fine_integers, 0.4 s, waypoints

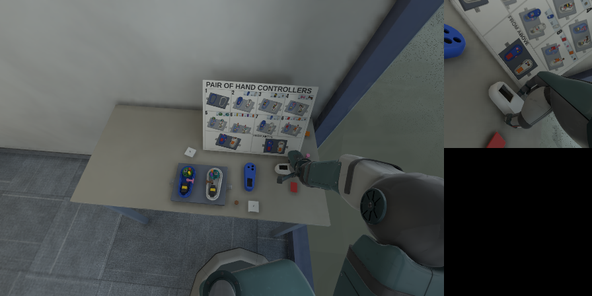R 308 497 19, 15 -4 -99, 26 96 0, 27, tips 15 17 124, 15 75 125, 6 43 68. Base. Head 77 60. Camera -45 238 764, 11 48 -87, 98 -22 0
30770,49672,1866,3969,29574,-304,2695,1526,1718,12392,1547,7491,12510,635,4336,6838,0,0,0,13491,10513

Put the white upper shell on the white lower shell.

30620,49756,1823,108,27735,-18,1197,1530,2135,12338,1586,7086,12454,631,4331,6903,-2,0,3,13486,10512
